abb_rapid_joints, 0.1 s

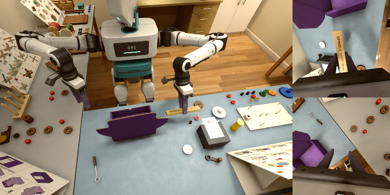R joints 134 60 -112 112 -72 90 -85, 430 -282 161, 17 1 -98, -71 -69 -13, 60. L joints 112 47 -98 108 -95 89 -26, 516 235 116, 35 13 -93, -93 -5 -36, 30. Torso joints 231. Base. Camera 880 -28 771, -58 9 -81, 15 99 1
T_ROB_R: MoveAbsJ [133.7,59.7,-112.3,112.0,-71.6,90.2,-84.6], vmax, fine, tool0;
T_ROB_R: g_MoveTo 60.3;
T_ROB_L: MoveAbsJ [111.6,46.5,-98.3,107.9,-95.4,89.3,-25.7], vmax, fine, tool0;
T_ROB_L: g_MoveTo 30.1;
Set_torso [230.6];
Set_base [0.0,0.0,0.0];

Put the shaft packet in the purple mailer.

T_ROB_R: MoveAbsJ [133.7,59.7,-112.3,112.0,-71.7,90.2,-84.6], vmax, fine, tool0;
T_ROB_L: MoveAbsJ [112.4,44.5,-96.6,111.6,-89.4,93.8,-20.3], vmax, fine, tool0;
T_ROB_L: g_MoveTo 16.2;
Set_base [-0.1,0.0,0.0];
